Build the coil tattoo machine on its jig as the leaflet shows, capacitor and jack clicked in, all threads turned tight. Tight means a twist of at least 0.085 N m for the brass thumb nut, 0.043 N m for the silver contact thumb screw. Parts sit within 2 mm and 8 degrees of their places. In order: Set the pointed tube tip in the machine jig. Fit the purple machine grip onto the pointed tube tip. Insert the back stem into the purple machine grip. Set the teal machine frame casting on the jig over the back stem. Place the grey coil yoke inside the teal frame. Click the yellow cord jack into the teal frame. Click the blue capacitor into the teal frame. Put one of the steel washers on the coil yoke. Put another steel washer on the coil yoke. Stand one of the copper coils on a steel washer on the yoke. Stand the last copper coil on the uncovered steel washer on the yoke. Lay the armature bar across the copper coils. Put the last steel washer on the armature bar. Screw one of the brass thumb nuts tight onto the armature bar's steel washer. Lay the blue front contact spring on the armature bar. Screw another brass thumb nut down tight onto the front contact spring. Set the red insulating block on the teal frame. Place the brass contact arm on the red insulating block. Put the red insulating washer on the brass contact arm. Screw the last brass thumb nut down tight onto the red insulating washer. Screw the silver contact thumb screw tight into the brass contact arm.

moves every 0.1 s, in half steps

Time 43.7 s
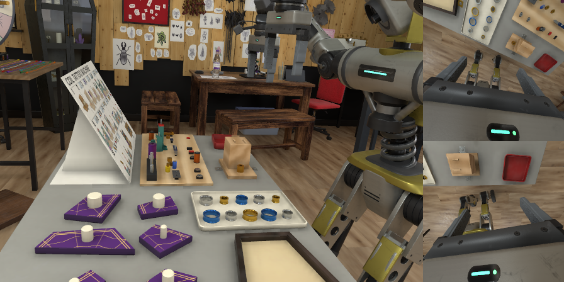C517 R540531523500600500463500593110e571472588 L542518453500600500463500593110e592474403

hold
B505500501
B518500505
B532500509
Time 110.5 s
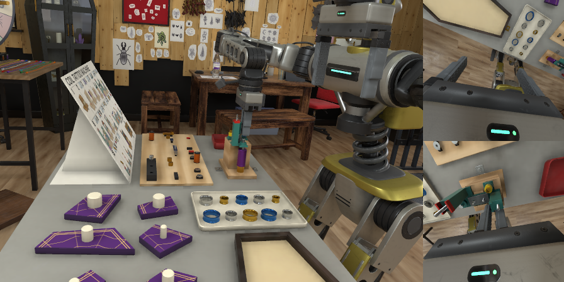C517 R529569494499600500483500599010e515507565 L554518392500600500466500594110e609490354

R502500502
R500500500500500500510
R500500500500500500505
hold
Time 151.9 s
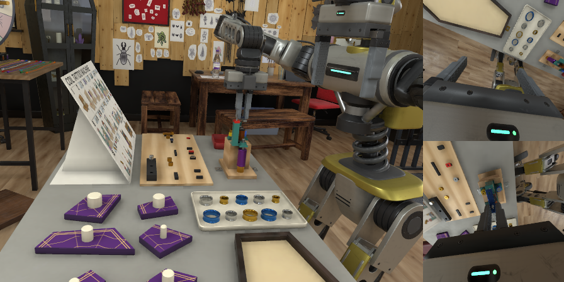C517 R525555488500600500599500517011e514495559 L554518392500600500466500594110e609490354

R498508500
hold
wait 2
R500502500
R500506500
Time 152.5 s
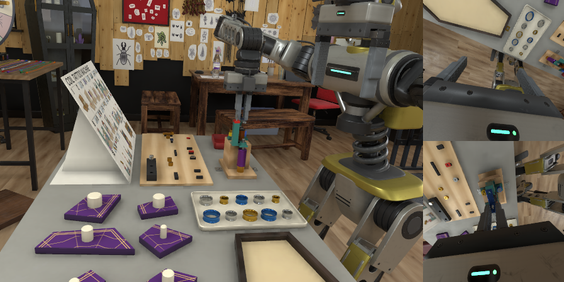C517 R525556488500600500599500517011e514496559 L554518392500600500466500594110e609490354

R500510500
R500512500
R500512500
R500512500
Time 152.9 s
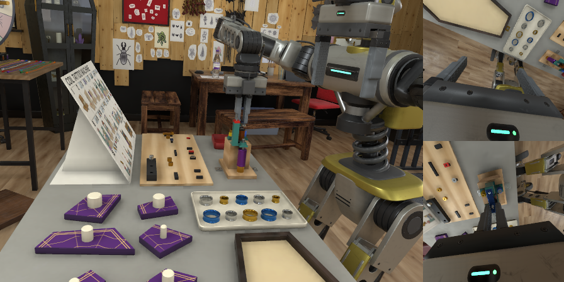C517 R525559488500600500599500517011e514497559 L554518392500600500466500594110e609490354

R500512500
R500510500
R502508500500498500500
R502506500500496500500
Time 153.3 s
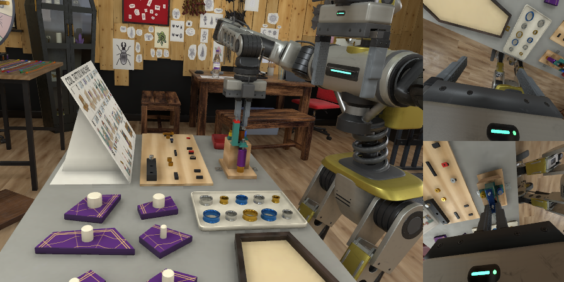C517 R525561488500600500599500517011e513498559 L554518392500600500466500594110e609490354

hold
hold
R500502500500500500510
R500502500500500500505
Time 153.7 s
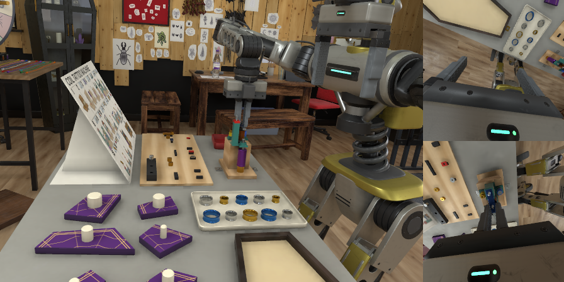C517 R525561488500600500598500518011e513498558 L554518392500600500466500594110e609490354

hold
hold
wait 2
R500480500
R498462500500496500500
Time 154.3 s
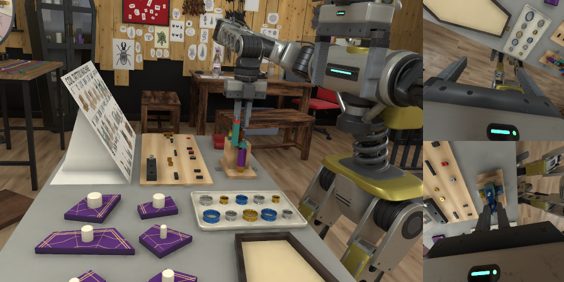C517 R525560488500600500598500519016e513498559 L554518392500600500466500594110e609490354

R486456504500480500500
R473466510500462500508e510492517
R458490514500450500500e509506521
R442518518500444500500e505524522
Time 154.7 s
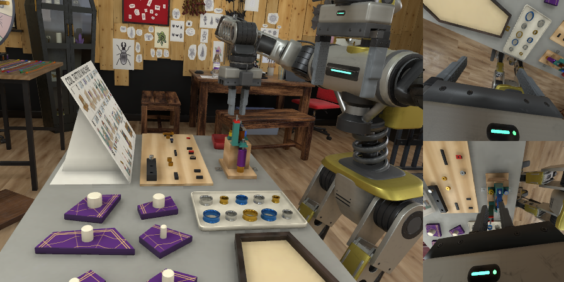C517 R521553489500600500593500537024e515496562 L554518392500600500466500594110e609490354

R426536522500440500500e503534522
R417546526500434500500e503534520
R421550525500432500500
R429550524500430500500
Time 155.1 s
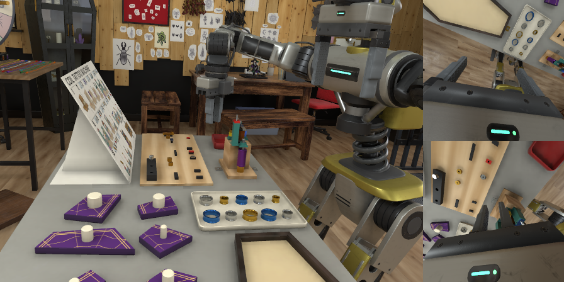C517 R503562495500600500562500578024e516504566 L554518392500600500466500594110e609490354

R442556520500434502500
R452566515500438502500
R465570511500444502500
R477568507498452500500
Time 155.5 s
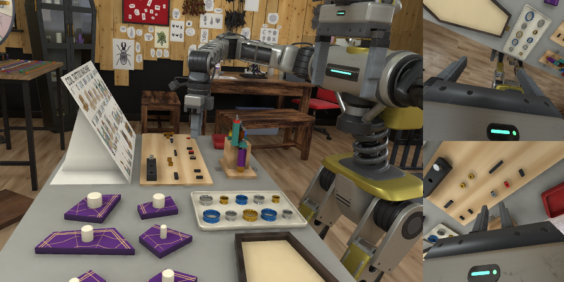C517 R493576498500600500521500598024e515510566 L554518392500600500466500594110e609490354

R488554504498466500500
R496534501500478502500e497504496
R500518498500488502500
R500510500500492500500
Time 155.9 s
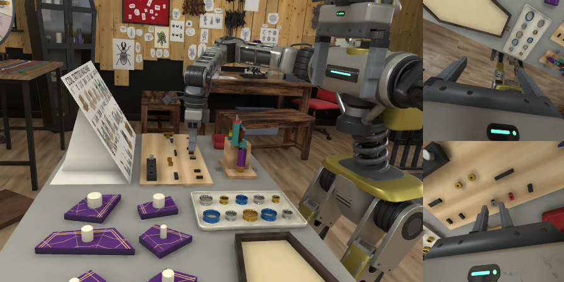C517 R491585499500600500502500600024e514513565 L554518392500600500466500594110e609490354

R500506500
hold
hold
R500500500
R500502500
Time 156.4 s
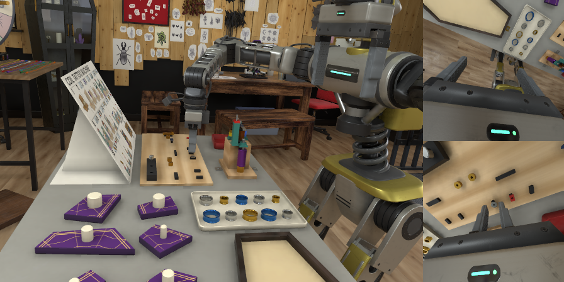C517 R491585499500600500500500600024e514513565 L554518392500600500466500594110e609490354

R500512500
R500522500
R500526500
R500522500
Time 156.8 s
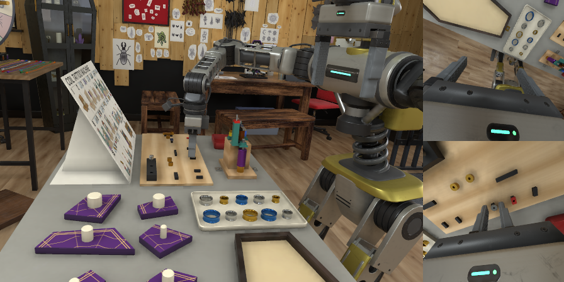C517 R491590499500600500500500600024e514515564 L554518392500600500466500594110e609490354

R500512500
hold
hold
R500500500500500500476
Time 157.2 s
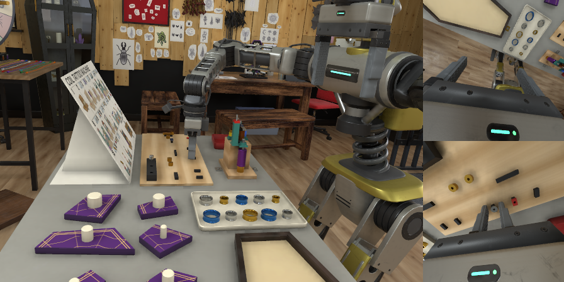C517 R491591499500600500500500600024e514515564 L554518392500600500466500594110e609490354

hold
hold
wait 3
R500474500500514500500
R502444500500532500500
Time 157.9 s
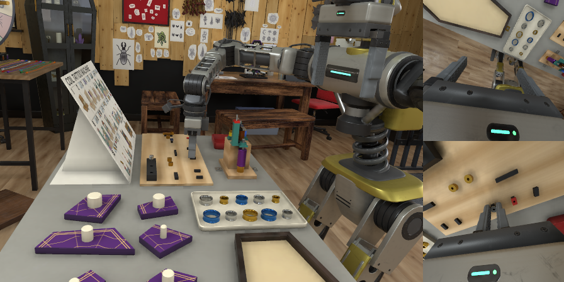C517 R491589499500600500504500600013e514515565 L554518392500600500466500594110e609490354

R512418498500550500500
R522406499500564500500
R534412499500570500500
R548426499500570498500e512466511
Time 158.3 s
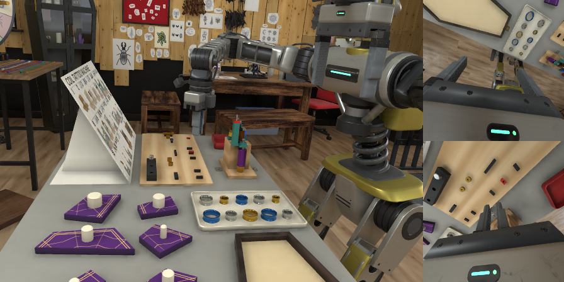C517 R494572498499600500540501592013e516509568 L554518392500600500466500594110e609490354

R562440497500570498500
R572446496500570500500
R584452496502570498500
R586454496500570498500
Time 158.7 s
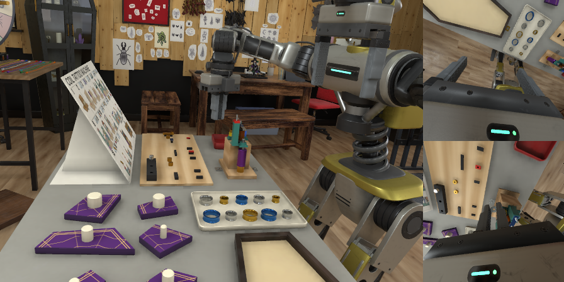C517 R511558498499600500584501554013e519503570 L554518392500600500466500594110e609489354

R572464496500560498500
R552478497500548498500e505476495
R530498498502532498500
R514512500500520500500
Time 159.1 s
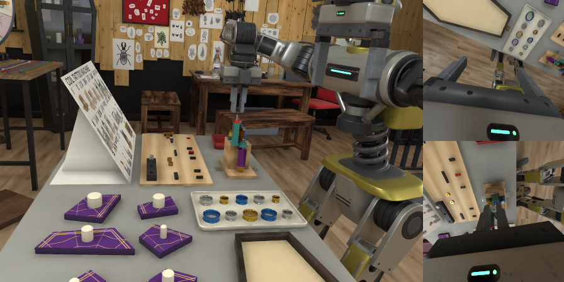C517 R523553497500600500598500521013e520498570 L554518392500600500466500594110e609490354

R506514499500510500500
R502510500
hold
hold
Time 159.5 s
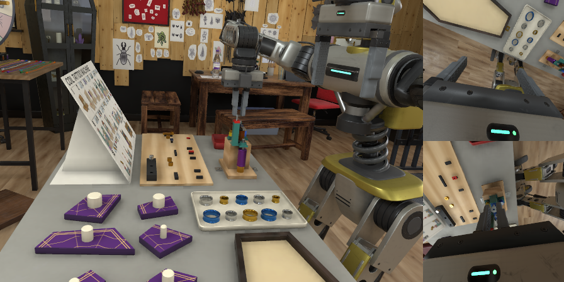C517 R524555497500600500599500517013e519499569 L554518392500600500466500594110e609490354

hold
R498502500
R498506500
R500510500
R500512500
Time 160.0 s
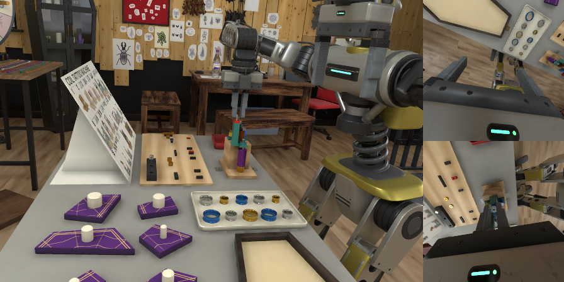C517 R524557497500600500599500517013e519499569 L554518392500600500466500594110e609490354

R500512500
R500512500
R500512500
R500510500
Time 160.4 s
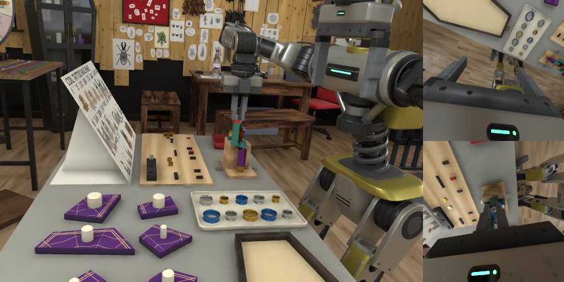C517 R523560497500600500599500517013e519501569 L554518392500600500466500594110e609490354

hold
hold
R500500500500500500510
R500500500500500500506
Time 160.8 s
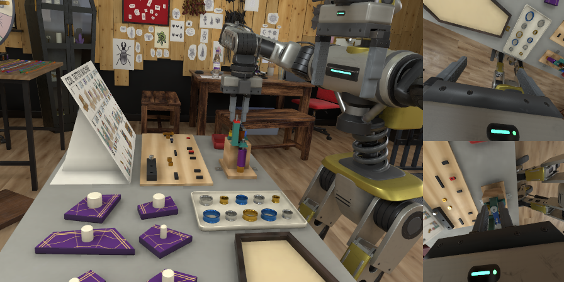C517 R523560497500600500599500517023e519501569 L554518392500600500466500594110e609490354

hold
hold
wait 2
R500478498500498500500
R498460498500492500500
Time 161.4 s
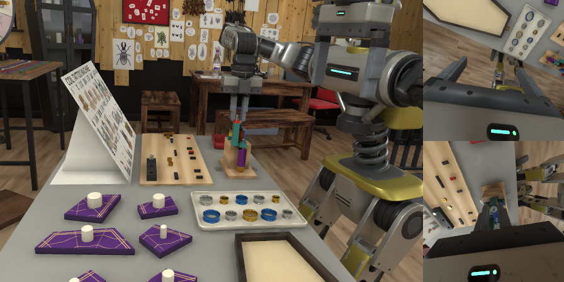C517 R524558497500600500599500517019e519500569 L554518392500600500466500594110e609490354

R485462496500484500500
R473478492500476500503
R460502487500470500500
R451522484500466500500
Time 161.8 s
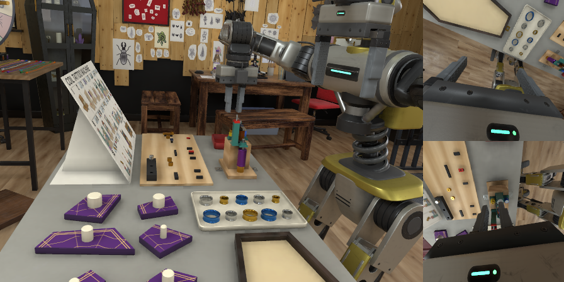C517 R518553496500600500594500533022e518499568 L554518392500600500466500594110e609490354

R441534482500464500500
R433540481500464500500e483512478
R431544479500464500500
R430542477498462502500
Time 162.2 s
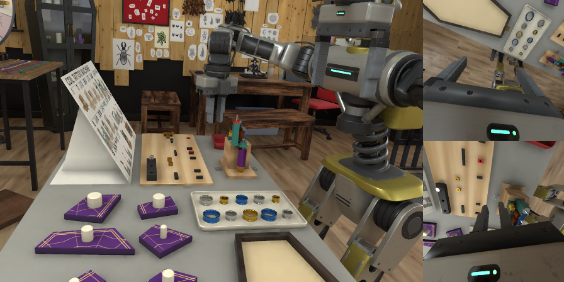C517 R504562491501600500582499557022e514503563 L554518392500600500466500594110e609490354

R430542477498462500500
R429542480500462500500
R429544480500464502500
R433542479500464502500
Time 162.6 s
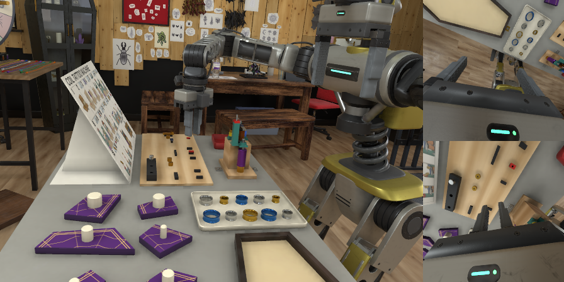C517 R489571487501600500563499578022e510508555 L554518392500600500466500594110e609490354

R443536482500464502500
R456532486498466500500
R466534491498472500500
R475538491500480502500
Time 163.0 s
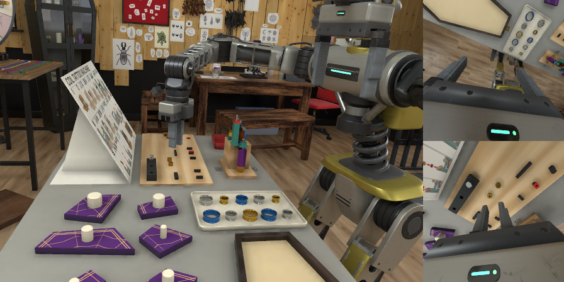C517 R479579483501600500542500591022e507512549 L554518392500600500466500594110e609490354

R485534494500486502500
R494524497500490500500e497506490
R498516500500494500500e500502498
R500510500
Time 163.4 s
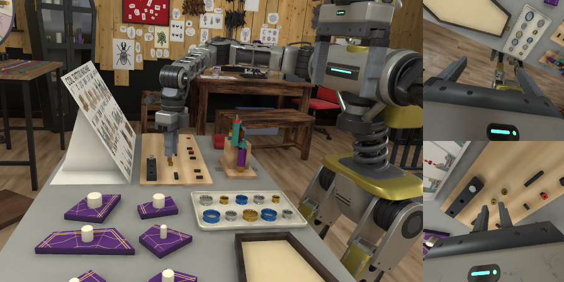C517 R477585483500600500535500594022e506514546 L554518392500600500466500594110e609489354

hold
hold
hold
hold
